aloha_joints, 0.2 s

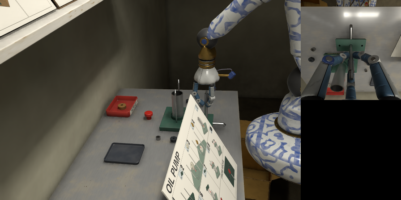R joints -8 7 -10 129 2 44 -74, 390 -4 122, 1 1 -100, 32 95 1, 10, tips 0 -12 147, 12 7 147, -11 7 147. Torso joints 507. Base. Camera 116 1060 721, 38 -80 -47, -92 -40 -8
[-0.147, 0.118, -0.172, 2.244, 0.039, 0.776, -1.297, 0.07, 0.000, -0.012, 0.147, 0.012, 0.007, 0.147, -0.011, 0.007, 0.147, 0.507, 0.000, 0.000, 0.000]

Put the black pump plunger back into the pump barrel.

[-0.147, 0.116, -0.172, 2.243, 0.038, 0.779, -1.296, 0.00, 0.000, 0.000, 0.141, -0.001, 0.000, 0.138, 0.002, -0.001, 0.139, 0.507, 0.000, 0.000, 0.000]
